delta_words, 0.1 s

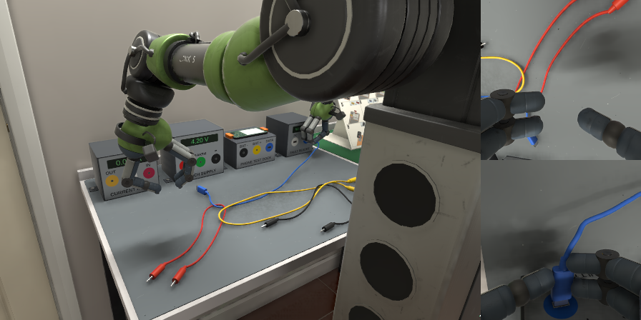R 245 350 1003, -23 96 -14, -73 -27 -63, 10, tips 0 -13 128, 12 13 130, -12 14 130. L -130 280 539, 27 95 16, -92 31 -25, 26, tips 0 22 129, 12 -21 131, -12 -21 131. Base. Camera 392, 1 38 93, 100 -1 0

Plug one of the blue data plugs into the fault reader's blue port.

R left 2 away 4 tipaway 0 close 10t500505497i500497498m500494498 L right 0 open 1t500500500i500500500m500500500 B500500500
